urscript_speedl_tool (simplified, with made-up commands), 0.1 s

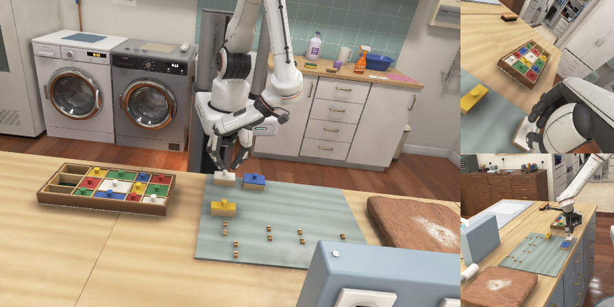R 54 500 851, 0 100 0, -100 0 0, 17, tips 21 47 176, 34 86 178, 9 85 177, -14 57 94, -30 55 84. Base. Camera 579, 6 48 88, 99 -12 0

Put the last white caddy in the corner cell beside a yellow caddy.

speedl(in_tool([0.000, 0.004, 0.013, 0.00, 0.00, 0.00]), a=5)
rq_move(224)
set_thumb([0.000, 0.000, 0.000])
set_index([0.000, 0.000, 0.000])
set_middle([0.000, 0.000, 0.000])
set_ring([0.000, 0.000, 0.000])
set_little([0.000, 0.000, 0.000])
set_base([0.000, 0.000, 0.00])
